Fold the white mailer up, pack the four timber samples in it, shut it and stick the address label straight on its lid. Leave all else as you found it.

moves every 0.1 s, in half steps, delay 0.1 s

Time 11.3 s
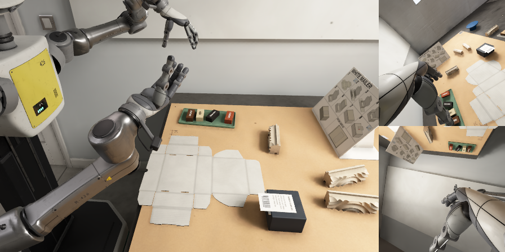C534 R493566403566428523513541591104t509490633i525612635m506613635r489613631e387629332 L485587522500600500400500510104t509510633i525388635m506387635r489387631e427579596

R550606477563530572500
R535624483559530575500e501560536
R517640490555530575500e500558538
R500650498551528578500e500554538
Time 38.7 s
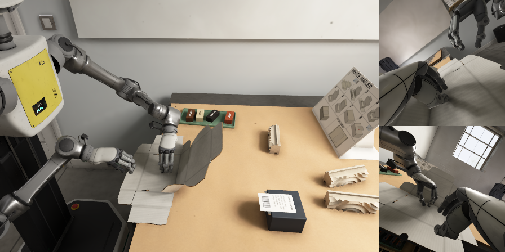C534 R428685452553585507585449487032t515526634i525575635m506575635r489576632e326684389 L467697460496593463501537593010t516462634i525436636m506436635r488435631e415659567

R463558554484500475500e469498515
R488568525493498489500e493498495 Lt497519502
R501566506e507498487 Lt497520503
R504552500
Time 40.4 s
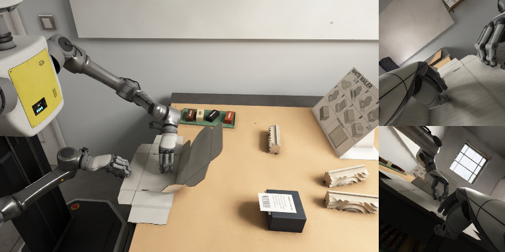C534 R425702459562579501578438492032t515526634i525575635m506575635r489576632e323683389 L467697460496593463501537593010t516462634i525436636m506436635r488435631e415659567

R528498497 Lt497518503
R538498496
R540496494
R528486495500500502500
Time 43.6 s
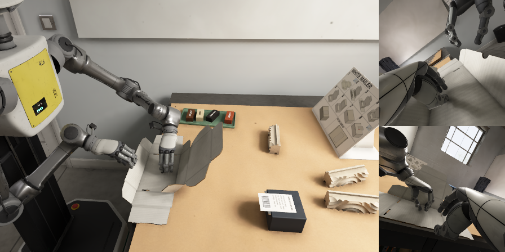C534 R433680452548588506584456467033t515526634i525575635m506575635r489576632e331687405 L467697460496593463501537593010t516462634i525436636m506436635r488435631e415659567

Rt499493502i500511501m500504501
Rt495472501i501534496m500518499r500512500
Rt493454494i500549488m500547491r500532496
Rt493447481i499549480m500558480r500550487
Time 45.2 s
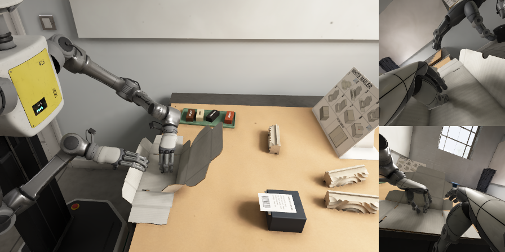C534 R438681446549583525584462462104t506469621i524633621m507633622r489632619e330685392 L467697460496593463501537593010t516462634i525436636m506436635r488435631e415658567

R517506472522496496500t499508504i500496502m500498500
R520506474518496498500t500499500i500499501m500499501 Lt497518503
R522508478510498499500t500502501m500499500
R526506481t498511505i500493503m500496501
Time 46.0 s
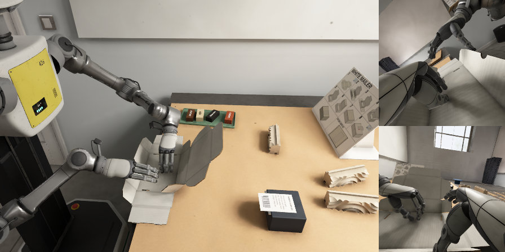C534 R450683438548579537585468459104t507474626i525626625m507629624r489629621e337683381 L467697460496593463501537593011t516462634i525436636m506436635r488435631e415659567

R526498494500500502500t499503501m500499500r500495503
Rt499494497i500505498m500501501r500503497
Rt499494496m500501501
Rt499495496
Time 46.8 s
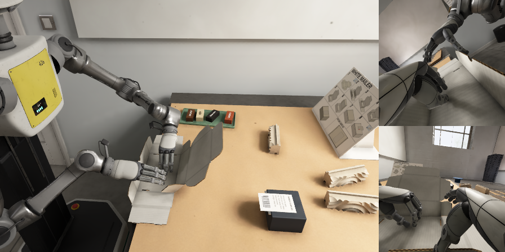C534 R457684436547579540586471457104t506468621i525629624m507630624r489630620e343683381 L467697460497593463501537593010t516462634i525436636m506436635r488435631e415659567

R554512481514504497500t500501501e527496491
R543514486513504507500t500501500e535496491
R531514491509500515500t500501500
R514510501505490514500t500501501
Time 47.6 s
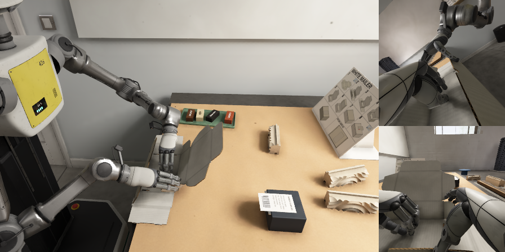C534 R465687436535578552592482464104t506465620i525629624m507631624r489630620e354679372 L467697460496593463501537593011t516462634i525436636m506436635r488435631e415658567

R487502509501496508500t500509505i500495502m500497501r500494505
R480502506501500506500t500509505m500496501
R474498506500504504500t500507504m500498501
R473498509501506506500t499504503
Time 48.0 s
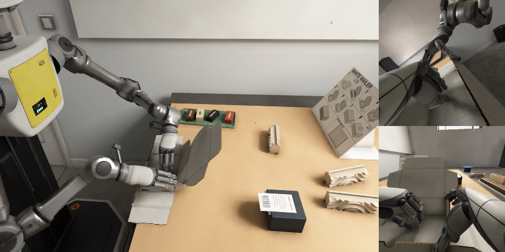C534 R461687437531579552593487464104t507473625i525625626m506628624r489624625e353679372 L467697460496593463501537593010t516462634i525436636m506436635r488435631e415658567

R475500512501510506500t499502501
R480502518499518506500t499503501i500498501m500498501r500499501
R484502524499528506500t499503501e495526571
R490502527497534508500t499503502m501497502r500498501
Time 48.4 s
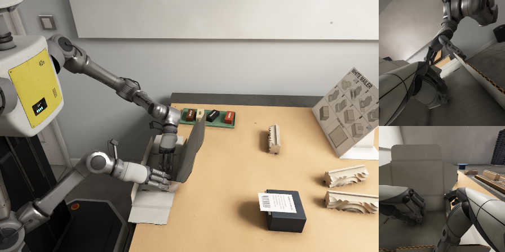C534 R457688440534581548588491453104t507475626i525624627m506628625r489623626e350683381 L467697460496593463501537593010t516462634i525436636m506436635r488435631e415659567

R492504527497536508500t499502501i499499501m501497502
R492506527497536510500t499500500i499500501e515514577
R490506525497534510500t500505501i499494505m500491506r500498501e529506556 Lt497518502
R492512519497528510500t501507501r500494503e530502537
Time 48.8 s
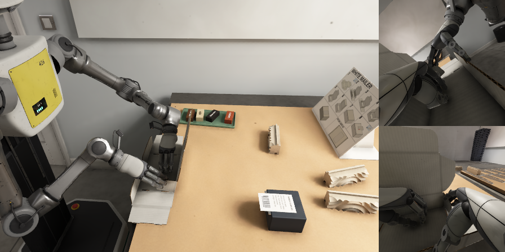C534 R456688445540584537574495433104t507476627i526622629m506628627r489621627e353686396 L467697460496593463501537593010t516462634i525436636m506436635r488435631e415659567

R493516515497522508500i499496503r500493504e523502526
R497522510498512504500t500504501i499500500e515498507
R499528506498506500500t500502501m501496501e507498489
R496532504e504496480
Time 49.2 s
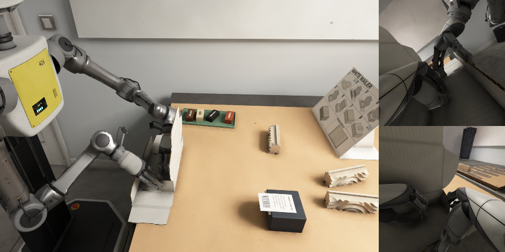C534 R455692447542585531567495426104t508480628i527616632m505624630r489615631e356686398 L467697460497593463501537593010t516462634i525436636m506436635r488435631e415659567

R498536504e504496480
R498530504e506496481
R498528504e506498483
R498524504e503498490
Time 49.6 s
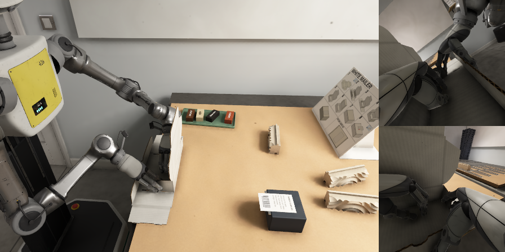C534 R455697447542585530566493425104t508481628i528616632m505627629r489615630e357686394 L467697460497593463501537593010t516462634i525436636m506436635r488435631e415659567

R498522504e498500496
R498520504e496500498 Lt497517503
Rt500499500
hold
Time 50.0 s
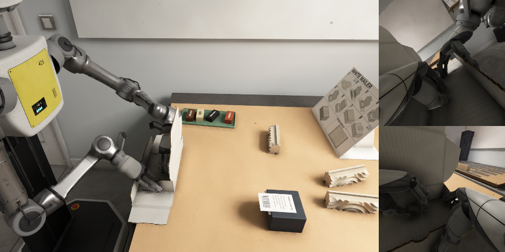C534 R454698448543586528566491425104t508481628i527617632m505628628r492617629e357685393 L467697460497593463501537593011t516462634i525436636m506436635r488435631e415659567

hold
L498492502
L499472506500498502500
L500452524498490504500
R500514502509498505500 L500442544499480510500t501495500
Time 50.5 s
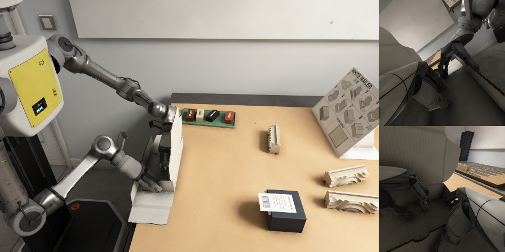C534 R454698448543586528566491425104t508480628i527617632m505628628r492617629e357686394 L467693461496593463500537593025t514477636i525436636m506436635r488435631e415657570

L500444564497468514500t502487498
L501450578498460516500t502486498
L502452586498456518500
L504454588496456520500
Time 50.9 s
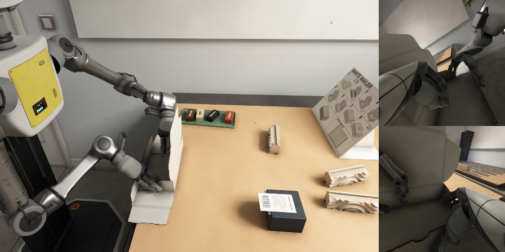C534 R454698448543586528566492425104t508480628i527617632m505628628r492617629e357686394 L467682475496592461474537589014t516465635i525436636m506436635r488435631e405655583

L506460588496452522500
L510468587498448522500
L514474585500446522500
L518480581502444522500
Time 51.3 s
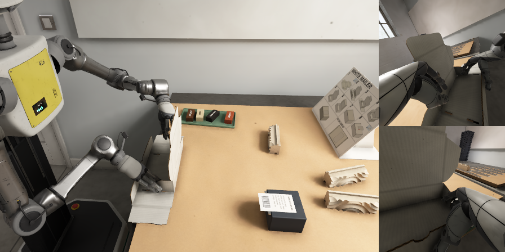C534 R454698448543586528566492425104t508480628i527617632m505628628r492617629e357686394 L469674494497590457439532573012t516463635i525436636m506436635r488435631e393654593

L519484577502444522500
L517486571502448520500
L514490559501456516500
L510492545501466512500
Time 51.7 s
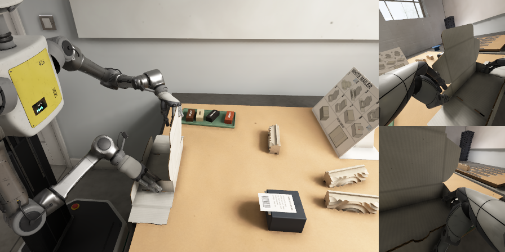C534 R454698448543586528566492425104t508480628i527617632m505628628r492617629e357686394 L473670509499590457412520544012t516463635i525436636m506436635r488435631e385656595

L506496526501480508500
hold
L502500500502500500500
hold
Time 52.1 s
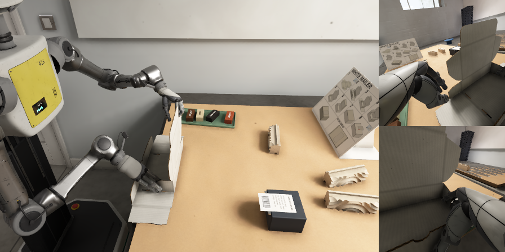C534 R454698448543586528566492425104t508480628i527617632m505628628r492617629e357686394 L474670514500590457407516533012t516463635i525436636m506436635r488435631e384656595

hold
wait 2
Lt500502500i500496500
Lt497519503i502475501m501486502r500494501
Lt493545499i502447493m501458499r500475501
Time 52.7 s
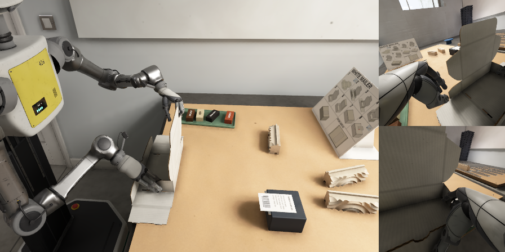C534 R454698448543586528566492425104t508480628i527617632m505628628r492617629e357686394 L474670514500590457407516533022t515468636i526428636m507432636r488434632e384656595

Lt491559489i500439483m500442489r500445492
Lt493553480i498453479m499440476r500434479
Lt496533482r501454480
Lt499515489i499488490
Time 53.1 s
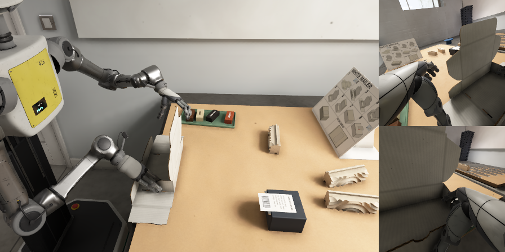C534 R454698448543586528566492425104t508480628i527617632m505628628r492617629e357686394 L474670514500590457407516533104t506534620i525363617m506362617r489366616e384656595

Lt500506495m500495496r500491492
Lt500502497
hold
Li500501501m500501501r500501501
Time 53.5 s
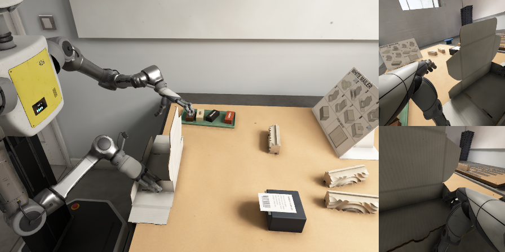C534 R454698448543586528566492425104t508480628i527617632m505628628r492617629e357686394 L474670514500590457407516533104t506539615i525358612m506358613r489357608e384656595

L502514500500496502500t500497502i500504505m500505505r500505505
L504530504500494504500t501493505i500508508m500508508r500508508
L507542505500492504500t501492508i500510509m500510509r500510510e486524481
L509542507500492504500t501489509i500511509m500511509r500511509
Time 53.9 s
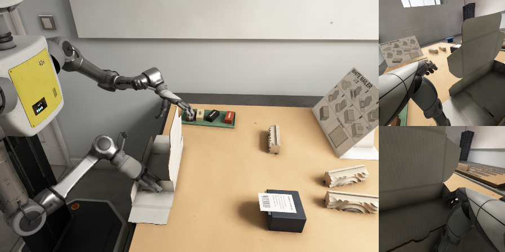C534 R454698448543586528566492425104t508480628i527617632m505628628r492617629e357686394 L475675515500590457406514530104t506533620i525366620m506365621r489365616e382659593

L509544507500490504500t501489507i500511508m500511508r500511509
L507542505500492502500t501489505i500506504m500506504r500506504
L504542502500492502500i500505504m500505504r500505504
L502540496500494502500t500497502i501500500m500501500r500503502
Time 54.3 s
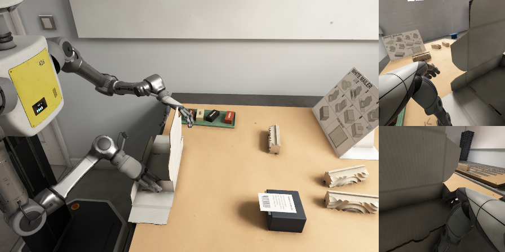C534 R454698448543586528566492425104t508480628i527617632m505628628r492618629e357686394 L477684517500590457404512524104t508520629i525375627m506375628r489375624e380663590

L499536488t498498501i500507503m500504501r500503502
L497530484t499508496i500503501m500502501
L494526480t500503498
L494522476t500501498i500499500
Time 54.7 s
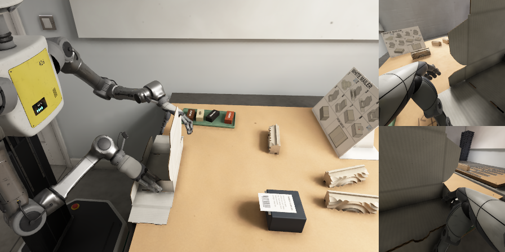C534 R454698448543586528566492425104t508480628i527617632m505628628r492617629e357686394 L476691514500590457403511523104t507523627i525380629m506378630r489378626e378666586

L493516472t500497500
L495510470i500499499
L493506471t499484505i499508503m500505501
L495504470t500498501i500500501m501500500
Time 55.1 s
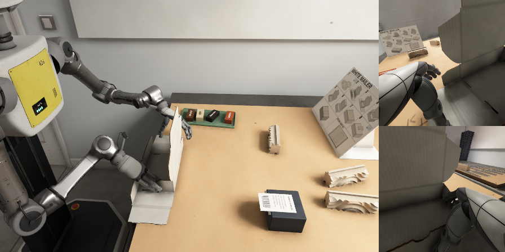C534 R454698448543586528566492425104t508480628i527617632m505628628r492617629e357686394 L475694508500590457403511523104t508517628i525381629m506380630r489378626e377670581

L496502478t499491503i500503502m500502501
Lt499506498i500496499m500497500
hold
hold
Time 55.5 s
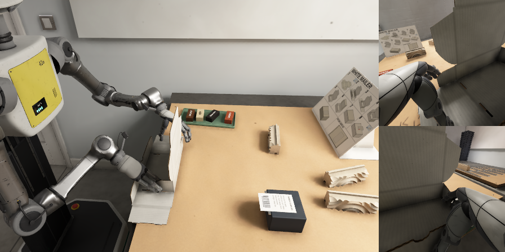C534 R454698448543586528566491425104t508480628i527617632m505628628r492617629e357686394 L475694506501590457403511523104t508516629i525380630m506379631r489378626e378671580

hold
hold
L500500500
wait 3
L482500500
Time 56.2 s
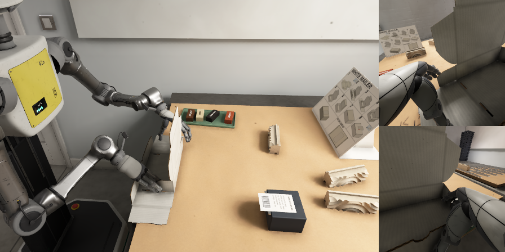C534 R454698448543586528566492425104t508480628i527617632m505628628r492617629e357686394 L475694506500590457403511523104t508518628i525379630m506378631r489378626e378671580

L464500499502498502500
L454498500
L456498498
L459498496500498502500
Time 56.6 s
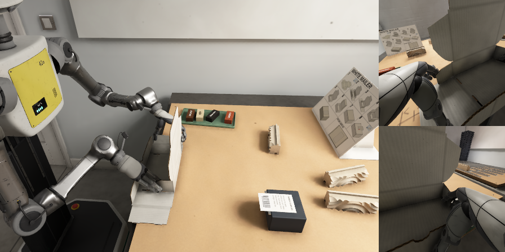C534 R454698448543586528566492425104t508480628i527617632m505628628r492618629e357686394 L467694506501591458403511522104t508518628i524378630m506378631r489378626e370672581

L463498489500496504500
L474496480500490504500i501501500
L485494471501488506500i501502500
L495492468501488506500
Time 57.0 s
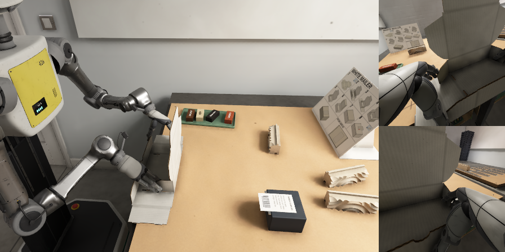C534 R454698448543586528566492425104t508480628i527617632m505628628r492618629e357686394 L461694503500591458402508516104t508518628i524378629m506378631r489378626e366675576

L503492470501488506500
L512496473
L516498480500498502500i501501501
L513498489
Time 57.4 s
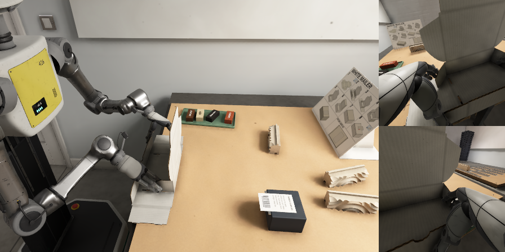C534 R454698448543586528566492425104t508480628i527617632m505628628r492617629e357686394 L463693498500591458401505510104t508519628i524379629m506378631r489378626e370678570

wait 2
Li502501501
Li501500500m500503501r500502501
Lm500506503r500505503
L502500496m500509504r500509505
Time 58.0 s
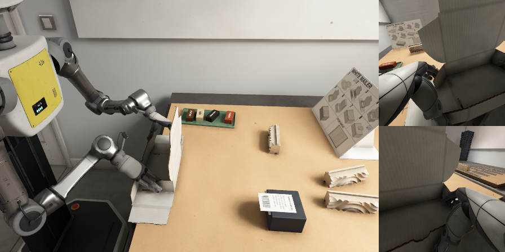C534 R454698448543586528566492425104t508480628i527617632m505628628r492617629e357686394 L464693498500591458401505510104t508519628i525378630m506380631r489379627e370678569

L503498494m500510503r500510504
L503496494m500511502r500511502
L503494494m500510501r500511500
L501494492t500493503i500504502m500502501r500499500
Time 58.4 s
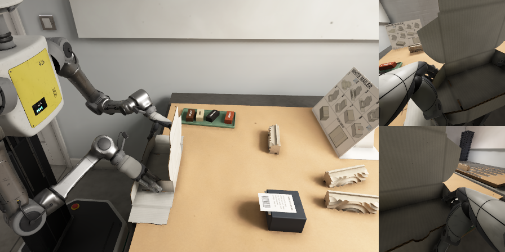C534 R454698448543586528566492425104t508480628i527617632m505628628r492617629e357686394 L464692497500591458401504510104t508519628i525378629m506392635r489392631e372678569

L501496492t500476505i499512504m500504500
L501498492t500462505i499520505m500508500
L501500490t499463502i500522505m500511500
L501498488t497472500i500523504m500518498r500501500
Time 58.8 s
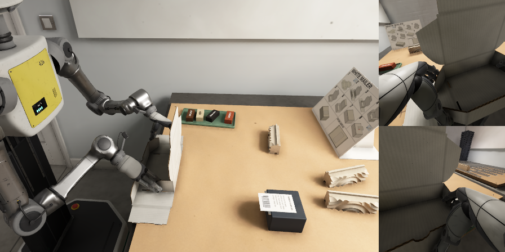C534 R454698448543586528566492425104t508480628i527617632m505628628r492617629e357686394 L465692496500591458401505510082t511493634i524391633m506399635r489390631e372678568

L501498486t501470495i500527501m500521497r500505500
L501500486t499485497i500518500m500503499r500508500
L502500484t497502500i501506500m500492501r500509500
L502498482t495517503i502494501m500488502
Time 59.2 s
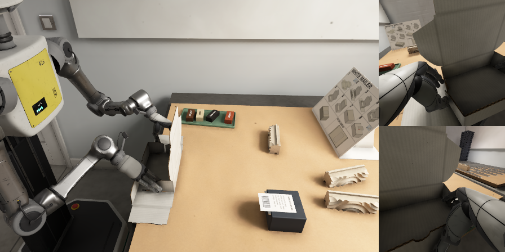C534 R454698448543586528566492425104t508480628i527617632m505628628r492617629e357686394 L465692494500591458401504510034t516465632i523416636m506414634r489396631e374679566

L500498478t495519502i502491500m500493501
L500500476t496515501i501490500m500495501
L499502470t497511500i501492500m500497500
L499502464t498508500i501494500m500498500
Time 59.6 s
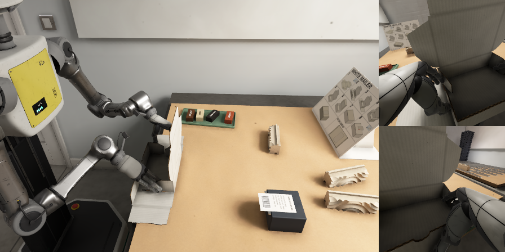C534 R454698448543586528566492425104t508480628i527617632m505628628r492618629e357686394 L466692490500591458401504510064t513486635i524409636m506404636r489400631e375680562

L496502458t498507500i501495500
L494502456m500499500
L494500458t499503499
L496500462t499503499m501498500
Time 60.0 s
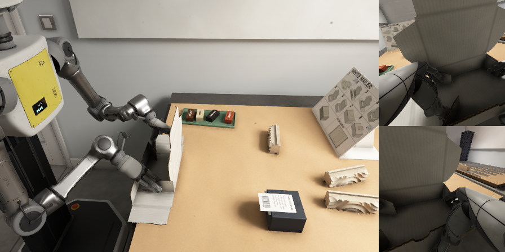C534 R454698448543586528566492425104t508480628i527617632m505628628r492618629e357686394 L465692482500591458401504510074t511493635i525403636m506403635r489400631e376682556

L498500474i500499499
L499498488
L500498504
L502498518
